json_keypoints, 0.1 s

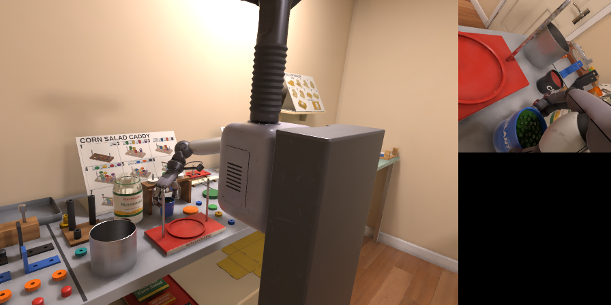R 471 -21 917, 0 0 -100, -25 97 0, 47, tips 13 9 104, 20 69 105, 5 69 105, -8 34 51. Base. Camera -291 431 1317, 70 -68 -23, -69 -72 6
{"arm": {"points": [470.3, -20.3, 1036.7, 479.2, -53.2, 916.7, 462.1, 12.0, 916.6], "thumb": [12.6, 9.0, 104.4], "index": [19.8, 68.7, 105.0], "middle": [4.8, 69.3, 105.0], "ring": [-8.3, 33.9, 51.5]}, "base": [0.0, 0.0, 0.000]}

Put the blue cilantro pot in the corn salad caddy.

{"arm": {"points": [458.7, -62.1, 1074.4, 462.5, -87.5, 954.3, 453.8, -35.7, 954.6], "thumb": [13.1, 23.6, 102.5], "index": [19.0, 61.5, 104.3], "middle": [4.8, 61.5, 103.6], "ring": [-8.3, 33.9, 49.7]}}
